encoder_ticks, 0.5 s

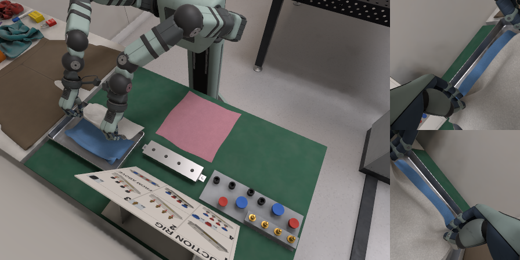R joints 122 16 48 75 46 -6 -28, 651 -140 80, -2 1 -100, 100 2 -2, 1, tips 13 31 105, 18 44 105, 3 44 106, -10 38 102. L joints 126 -6 33 70 35 -16 -5, 652 41 82, 0 0 -100, -100 -2 0, 1, tips 12 -33 105, 18 -47 105, 3 -46 105, -10 -42 102. Torso joints 619. Base. Camera 868 515 802, -45 -27 -85, -51 86 -1
3431,2236,2596,2902,2574,1979,1731,1,13,31,105,18,44,105,3,44,106,-10,38,102,3482,1982,2426,2840,2452,1871,1991,1,12,-33,105,18,-47,105,3,-46,105,-10,-42,102,619,0,0,2048

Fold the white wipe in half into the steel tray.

3352,2185,2571,2764,2525,1947,1697,0,13,34,104,18,42,105,4,43,105,-10,38,102,3384,1946,2383,2694,2424,1838,1961,0,13,-36,104,18,-46,105,4,-45,104,-10,-42,102,619,0,0,2048
